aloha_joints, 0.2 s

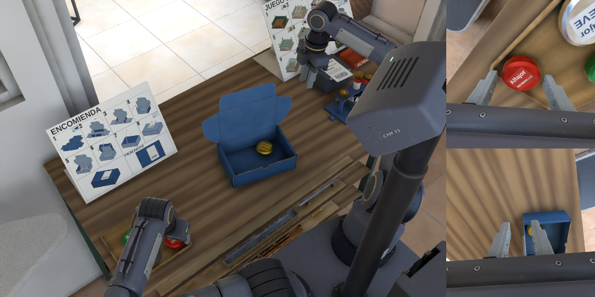R joints 51 50 86 74 -64 102 -53, 513 -334 226, 2 11 -99, -97 26 1, 30. L joints 73 64 84 122 -84 72 -2, 398 249 35, 17 -20 -97, 77 64 0, 67. Torso joints 540. Base. Camera -222 480 1150, 55 -36 -76, -59 -81 -3
[1.271, 1.123, 1.472, 2.136, -1.462, 1.249, -0.040, 0.61, 0.885, 0.876, 1.509, 1.288, -1.121, 1.779, -0.929, 0.27, 0.540, 0.000, 0.000, 0.000]

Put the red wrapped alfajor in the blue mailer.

[1.273, 1.130, 1.460, 2.139, -1.476, 1.242, -0.038, 0.61, 0.883, 0.874, 1.509, 1.284, -1.120, 1.782, -0.930, 0.27, 0.538, 0.000, 0.000, 0.000]
